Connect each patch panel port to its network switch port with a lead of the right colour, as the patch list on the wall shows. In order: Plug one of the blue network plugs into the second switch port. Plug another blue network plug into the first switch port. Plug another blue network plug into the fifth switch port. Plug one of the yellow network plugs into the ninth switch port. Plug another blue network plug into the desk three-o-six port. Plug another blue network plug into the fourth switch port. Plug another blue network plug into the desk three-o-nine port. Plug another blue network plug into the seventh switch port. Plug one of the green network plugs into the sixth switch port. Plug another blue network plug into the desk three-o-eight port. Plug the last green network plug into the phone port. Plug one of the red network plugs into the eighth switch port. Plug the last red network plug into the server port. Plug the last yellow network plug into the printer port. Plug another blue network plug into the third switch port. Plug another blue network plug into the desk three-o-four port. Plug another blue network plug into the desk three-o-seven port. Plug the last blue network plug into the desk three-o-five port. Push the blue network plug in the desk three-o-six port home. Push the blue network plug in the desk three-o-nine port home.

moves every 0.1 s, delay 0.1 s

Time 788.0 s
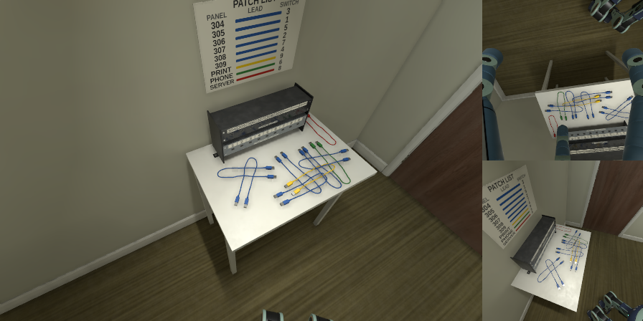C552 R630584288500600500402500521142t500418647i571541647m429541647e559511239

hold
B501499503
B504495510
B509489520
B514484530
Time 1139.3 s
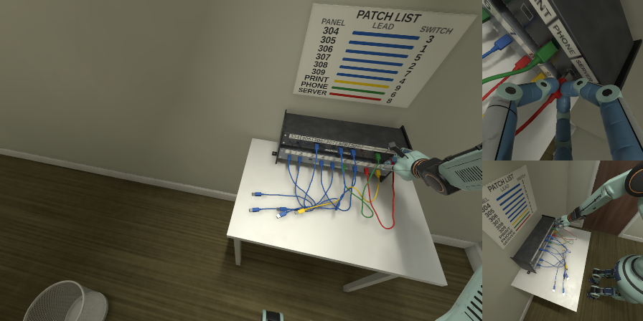C552 R630649362518569570595468507007t500486645i505503642m488508646e583538276

hold
hold
hold
hold
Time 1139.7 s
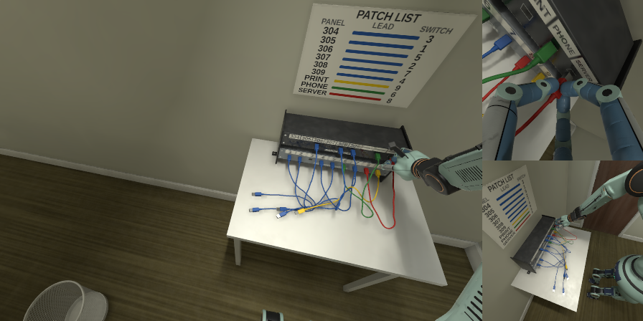C552 R630649362518569570595468507007t500486645i505503642m488508646e583538276

Rt500506498i501501501m506491496
Rm505491496
hold
hold
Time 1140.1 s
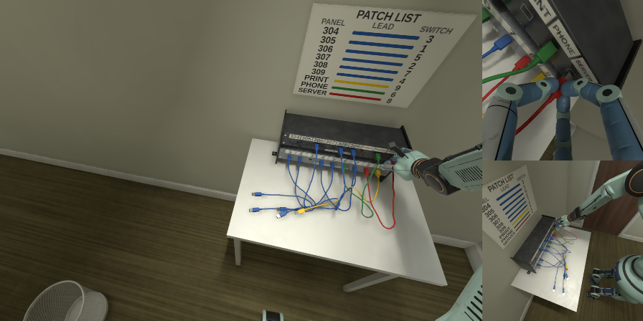C552 R630649362518569570594468507008t500486646i506503642m488508646e583538276

hold
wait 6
R500499501
R499498501
R500498504
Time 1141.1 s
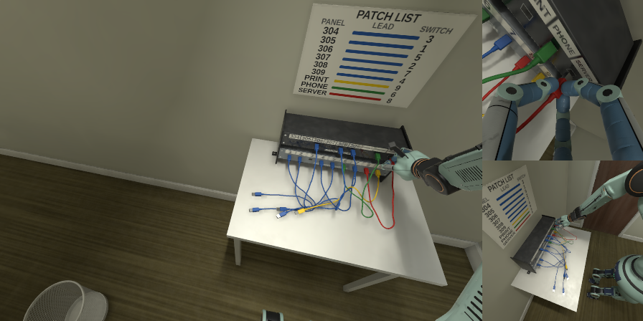C552 R630649362518569570595468507008t500486646i506504642m488508646e583537276

R501499506
hold
hold
R500500501t500508496i499499499m507491495
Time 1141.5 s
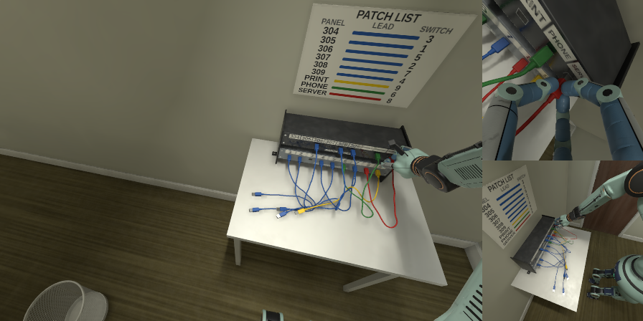C552 R630648364518569570595468507008t500486646i506504642m487508646e583538277

Rt500506497i501500500m505493496
Rt500507497i500499500m506492496
Rt500509496i498499499m508490494
R501500503t500510495i496498498m510489493
R501500505t500511495i494497497m511488492
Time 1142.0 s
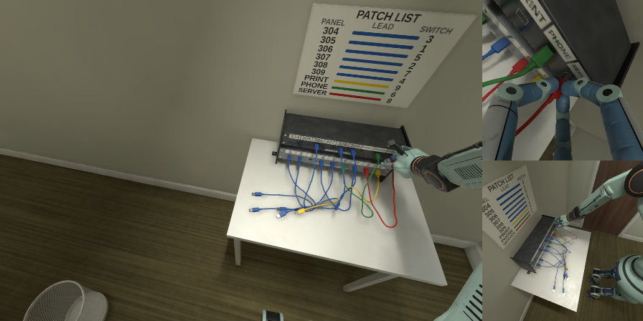C552 R630648364518569570595468507007t500486645i505503642m487508646e583538277

R501500506t500512494i494497496m513487491
R501500507t500513493m513486490
hold
Rm513487491
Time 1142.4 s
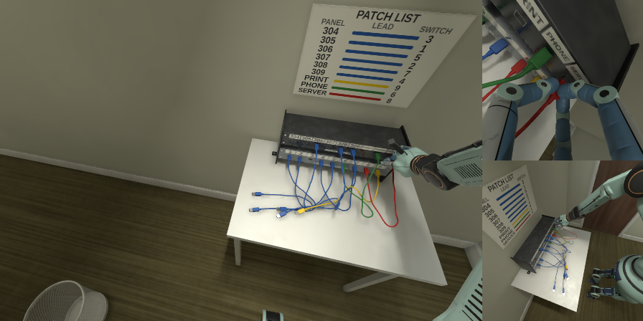C552 R630648365518570570595468507004t500486645i502501640m488507646e583538278

hold
hold
R501501504503500500500
R501501504505500499500
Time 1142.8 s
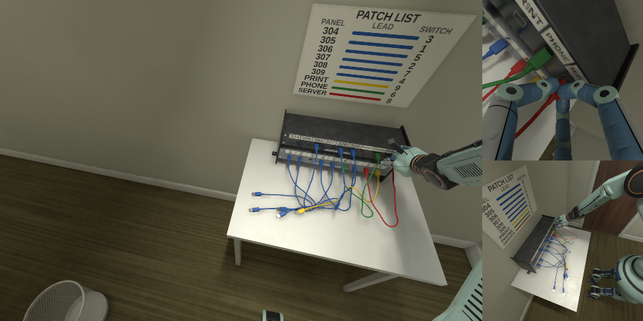C552 R630648365518569571595468507004t500487645i502501639m488507645e583539278

hold
R501500505
Ri498498499
hold
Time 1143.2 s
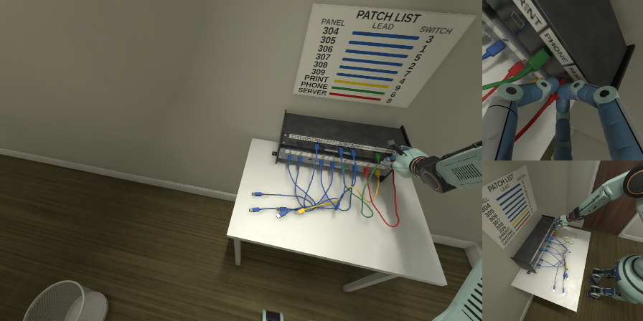C552 R630648366519567572594467506004t500486645i501501639m488508645e584539278

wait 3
Ri499498499m513489492
R501500502t500506497i499499499m506494496
R500500501t500499500i501500500m500500501
R500500500t500498500i502501500m498501500
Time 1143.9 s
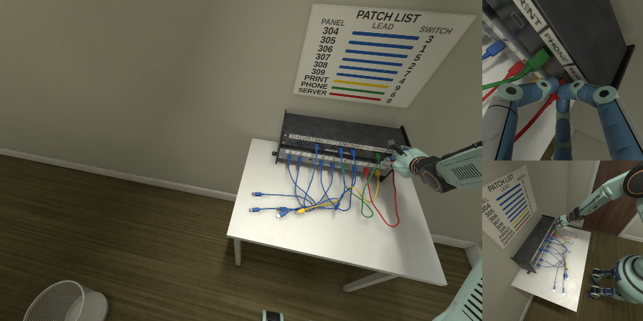C552 R630648365519567572594467506004t500486645i501500639m488508646e583539277

R500499498t500497500i503502501m497501500
R500500494
R498500489
R498503488i502502501
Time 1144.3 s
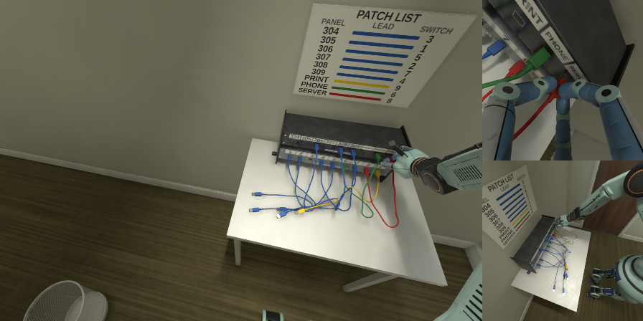C552 R630648363518566573594467506010t500483645i504502640m485509646e583538276

R498507490i507504503m499501500
R499506494t500498501i510506505
Ri510506505m498501501
Ri508504504
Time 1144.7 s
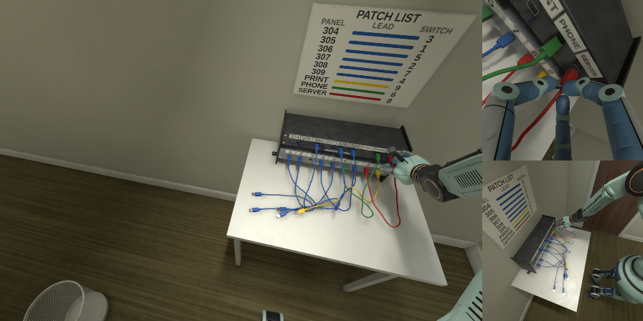C552 R629650360518566573594467506017t500482646i511506643m484510646e584538276

hold
Ri502501501
Ri501501501
hold
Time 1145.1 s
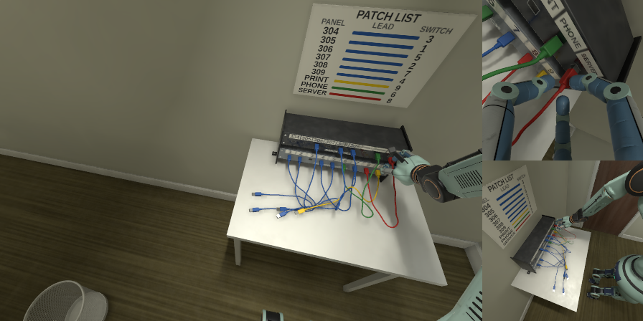C552 R629650360518566573594467506023t500481646i517510647m483510647e584538276

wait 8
Rt500510500i497498500m508495500
hold
Rt500508500i497498500
hold
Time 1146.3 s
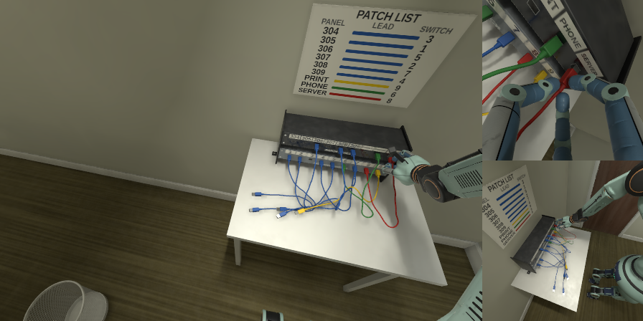C552 R629650360518566573594467506010t500490647i514508647m489506647e584538276

Rm505497499
Rm506497499
Rm507496498
Rt500501500m507496497
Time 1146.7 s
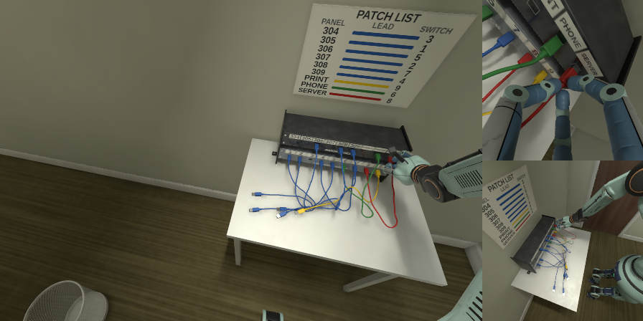C552 R629650360518566573594467506008t500489647i514508647m492505647e584538276

Rt500502500m505496496
Rt500503499m503497496
Rt500504498m499498497
Rt500505498m496499499
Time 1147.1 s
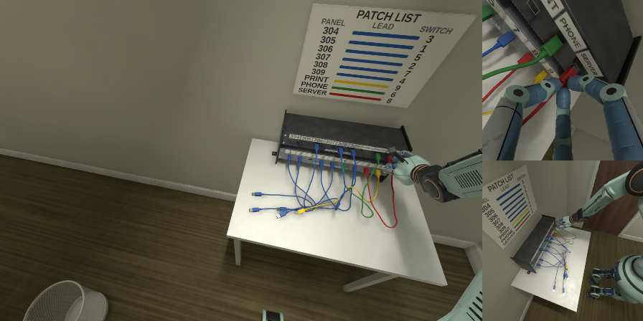C552 R629650360518566573594467506006t500490647i514508647m494505645e584538276

hold
hold
R502500502t500498501m499500503
R503501505t500495501m501499502
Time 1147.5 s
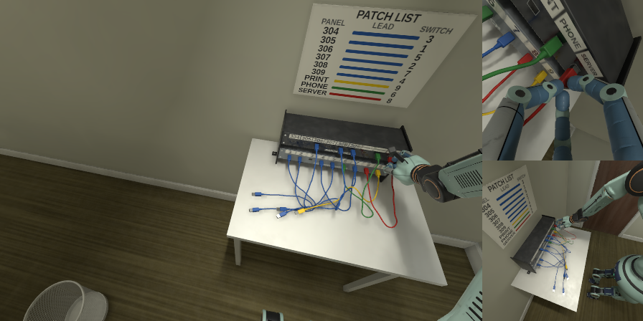C552 R629650360518566573594467506006t500493646i514508647m491504645e584538276

R503501507t500493501m503499501
R502499510t500493501m501500501
R502499513t500493502m500501500
R502499514t500495503m500503500
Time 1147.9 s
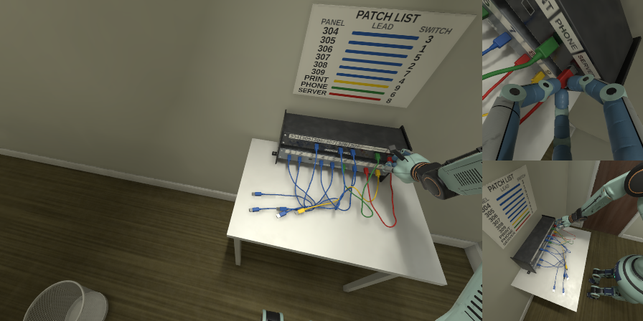C552 R630650362518567572594467506009t500487646i514508647m491503647e584539277

R502500515t500499504m500505499
R503501514t500504503m501504498
Rt500509502m501501499
Rt500510500m500498500
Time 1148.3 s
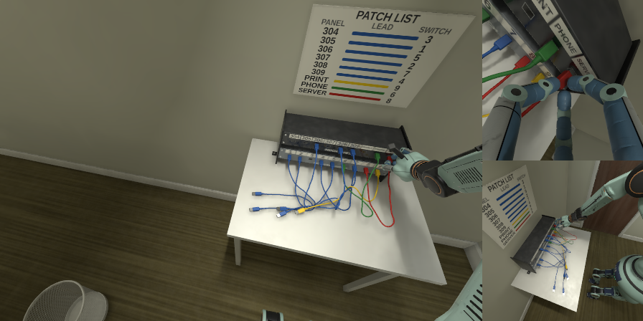C552 R630649363518567572594468507010t500489648i514508647m492508646e585539278

R505502515t500511498
Rt500510496
Rt500505495m500498501
R501502502500500500500t500495498m500496501
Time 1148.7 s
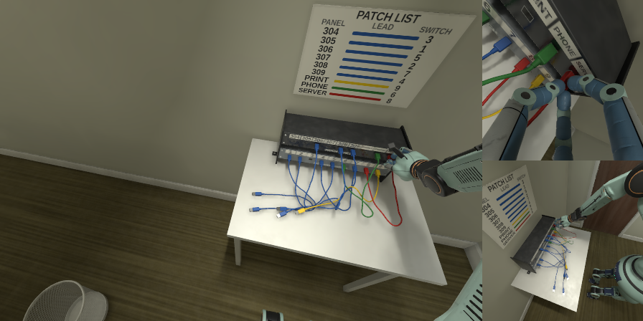C552 R630649364518567572594468507006t500494647i514508647m492507646e584539278

Rt500490499m500494501
Rt500490498m499493500
Rt500488501m499494500
Rt500496502m499496499
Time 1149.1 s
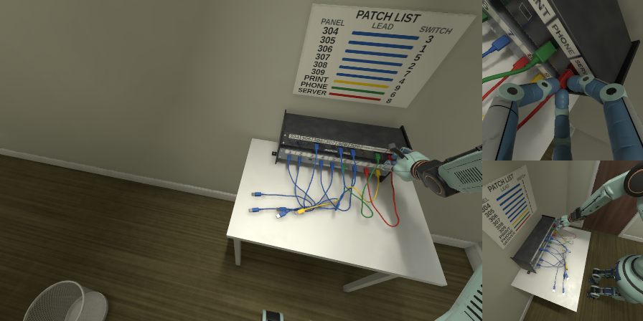C552 R630649363518567572594468507011t500485645i514508647m492503647e584538277

Rt500503502m499497498
Rt500507501m499499498
Rt500501500i502501500m493506500
R498497496t500493500i504503500m489508501
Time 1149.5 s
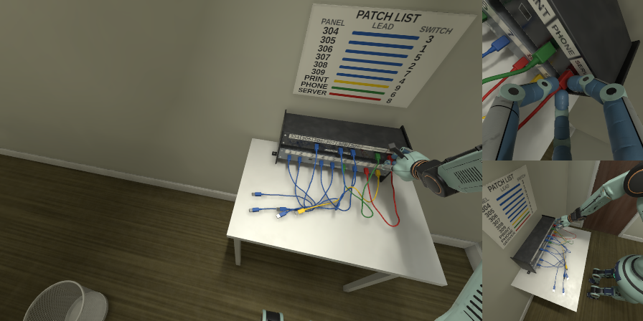C552 R630649363518567572594467507010t500487647i514508647m491505646e584539277

R496491489t500491500m488508501
R492483479499496500500t500494500i503502500m493505500
R486477472499490500500t500498500m499501500
R479484472499481499500m501499500
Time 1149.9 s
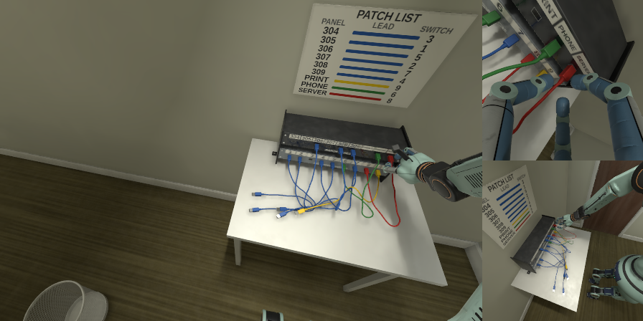C552 R626643355513568573594467514027t500479647i517510647m480512646e581532270

R473496475498473499500t500501500
R470504477497468500500m501499500
R470505478497467500500
R469506478497467499500
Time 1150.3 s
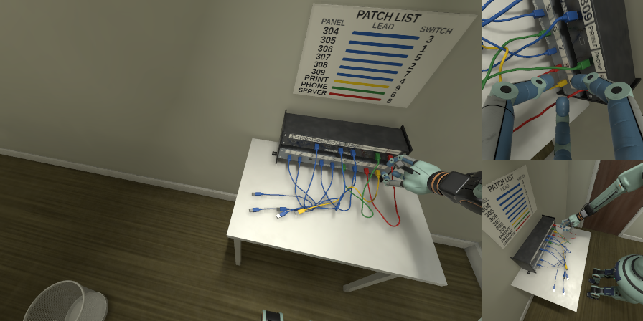C552 R613642345484570570579467552026t500480647i518510647m482511647e583530266

R468507480497466498500
R467509484497466498500
R465512487498466498500
R464515490498466497500
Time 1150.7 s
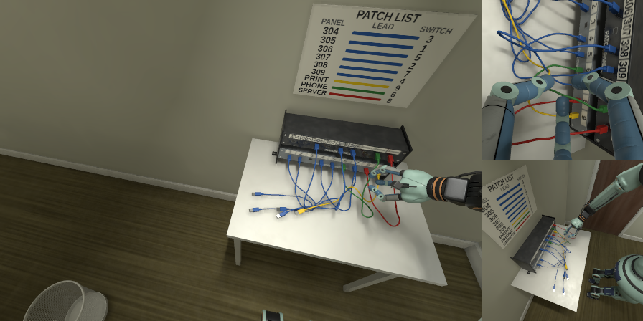C552 R598646337456573552544467584025t500480647i518510647m482510647e585532268

R463516491498467497500
R462516492498467497500
R462516493499467496500
R462516493499468496500
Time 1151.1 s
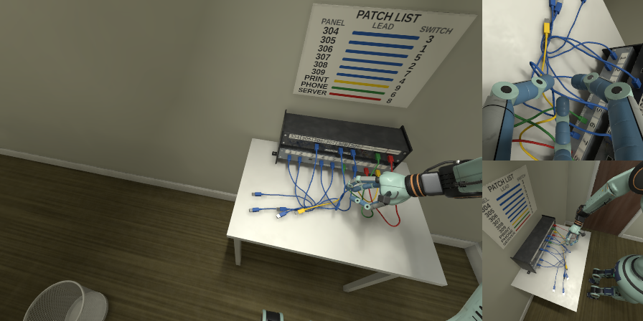C552 R582653332441577525497467594025t500480647i518510647m482510647e583537275

R461517493499467496500
R462521494499469496500
R462527497499472497500
R467534502499481498500
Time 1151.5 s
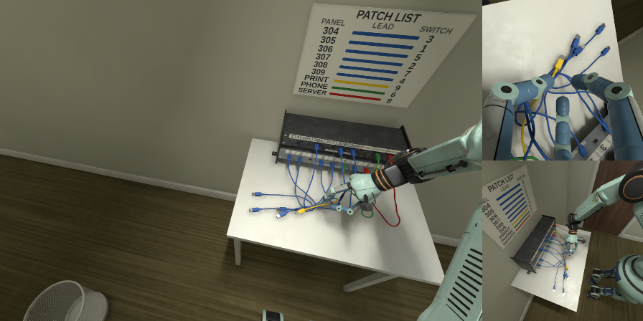C552 R565662329440580496454469583025t500480647i518510647m482510647e577543285

R474538506499490499500
R482534507500496499500
R489527506
R494516503
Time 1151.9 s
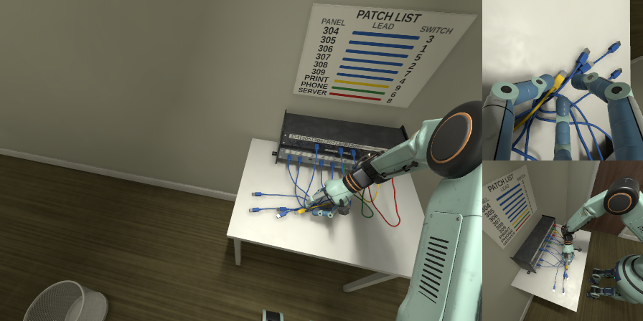C552 R557677332442581490445471578025t500480647i518510647m482510647e574553294

R498506501
hold
hold
R499501500503499501500
R498502500506497501500
